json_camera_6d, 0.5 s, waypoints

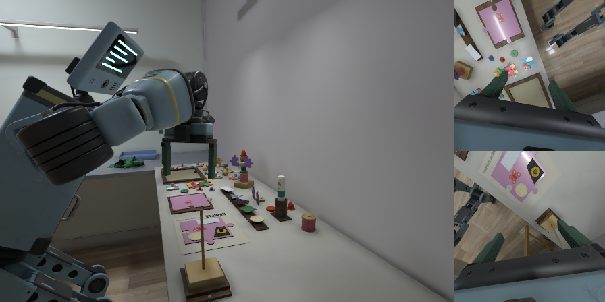R -95 53 615, -2 100 5, 95 4 -31, 110. L -252 -87 1111, -3 100 1, -95 -3 30, 83. Base. Camera 359, -2 -99 -17
{"right": {"position": [-0.095, 0.053, 0.615], "rotation": [0.307, -0.046, 0.951, 0.952, 0.035, -0.305], "gripper": 0.110}, "left": {"position": [-0.252, -0.087, 1.111], "rotation": [-0.301, 0.003, -0.954, -0.953, -0.030, 0.300], "gripper": 0.083}, "base": [0.000, 0.000, 0.000]}

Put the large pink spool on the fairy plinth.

{"right": {"position": [-0.046, 0.086, 0.602], "rotation": [-0.066, 0.027, 0.997, 0.997, -0.026, 0.067], "gripper": 0.110}, "left": {"position": [-0.250, -0.081, 1.143], "rotation": [0.071, -0.090, -0.993, -0.997, 0.033, -0.075], "gripper": 0.074}, "base": [0.000, 0.000, 0.000]}
